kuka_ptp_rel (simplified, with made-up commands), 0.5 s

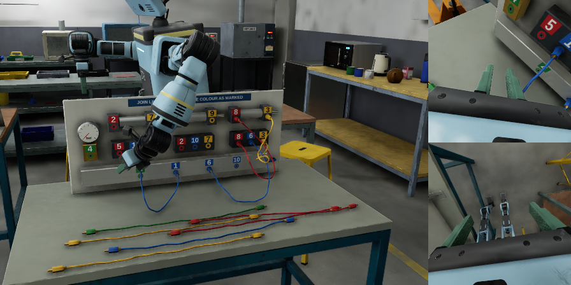R joints 97 35 -79 121 -85 100 -94, 346 -120 326, 0 0 -100, 0 -100 0, 110. L joints 15 108 -67 104 12 42 42, 252 489 157, 43 -63 -64, -82 -57 1, 26. Torso joints 516. Base. Camera 395 1833 671, -31 -90 -30, -95 32 1

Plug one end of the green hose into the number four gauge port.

L: PTP_REL {A1 6.06, A2 -4.10, A3 -6.12, A4 -3.49, A5 17.15, A6 -10.85, A7 -2.95}
L: GRIP(28.8)
